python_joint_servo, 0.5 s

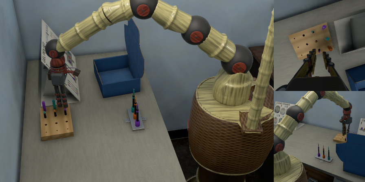R joints -1 53 -1 73 0 55 0, 782 10 109, 0 0 -100, 2 -100 0, 25. Torso joints 246. Base. Camera 367 1310 1193, 5 -79 -61, -100 -6 0
arm.servo_j([-0.013, 0.930, -0.021, 1.273, -0.002, 0.951, -0.004])
arm.gripper.move(0.025)
torso.move(0.246)
base.move(0.000, 0.000, 0.000)

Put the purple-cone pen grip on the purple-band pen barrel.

arm.servo_j([-0.012, 0.946, -0.005, 1.276, -0.001, 0.917, -0.005])
